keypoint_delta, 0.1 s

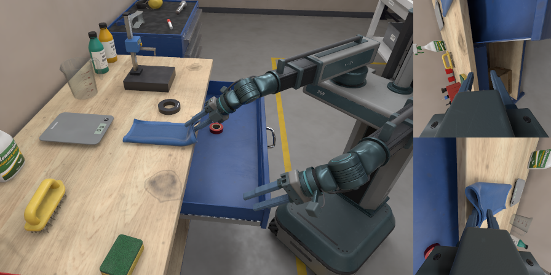R -56 624 797, -75 65 8, -65 -76 7, 21. L 118 608 463, -81 58 10, 58 81 -7, 40. Camera 1568, 0 65 76, 100 0 0

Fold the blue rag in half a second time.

R500500501487485500514517498 L500500500500500500500500500
